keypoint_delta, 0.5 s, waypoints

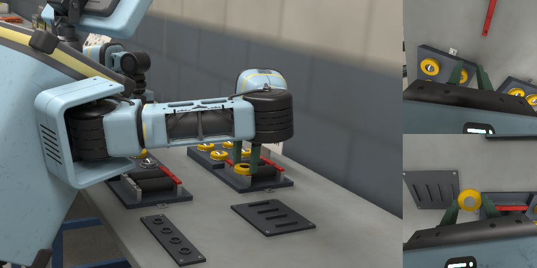R 141 465 1330, 0 100 -1, -63 1 78, 52. L -182 470 1619, 0 100 -1, 82 1 58, 32. Base. Camera 564, 2 28 96, 100 -6 0

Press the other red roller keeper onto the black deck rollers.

R378499569493500508506500493 L445520609498501504503501498 B500500500
